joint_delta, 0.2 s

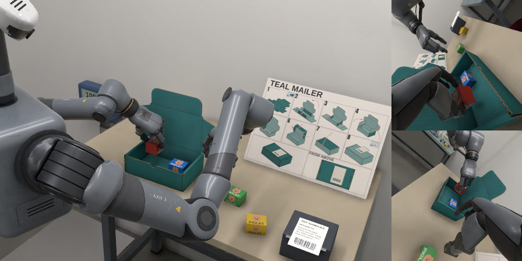R joints 43 30 -14 91 76 -99 -57, 603 -129 130, 10 2 -99, -12 99 1, 47, tips 17 4 123, 27 89 125, 6 44 74, -13 40 67. L joints 26 54 -39 130 36 -63 -4, 540 106 100, 40 17 -90, -46 89 -4, 23, tips 16 -19 123, 26 -72 125, 6 -45 63, -14 -43 56. Torso joints 621. Base. Camera -213 -839 801, 62 62 -48, 73 -68 5

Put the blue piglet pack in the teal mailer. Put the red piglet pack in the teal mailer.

R513526515437518475476501t500500500i499500500m500501499r500500500 L478478468471440536499484t502491499i499508498m500500500r500500500 B500500500
